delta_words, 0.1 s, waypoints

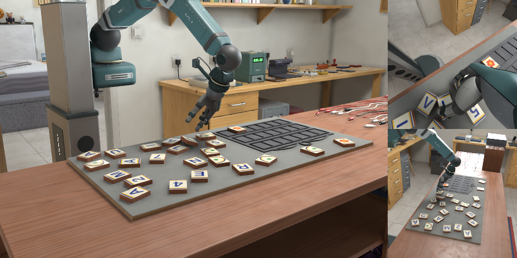R -2 313 1188, -63 74 -25, 33 54 78, 47, tips 15 4 124, 15 89 125, 6 43 74. Base. Camera 384, 0 27 96, 100 1 0

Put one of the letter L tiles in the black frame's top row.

R left 10 down 10 near 15 tipaway 15 ccw 17 tipleft 1 open 1t500499500i500501500m500500500 B500500500
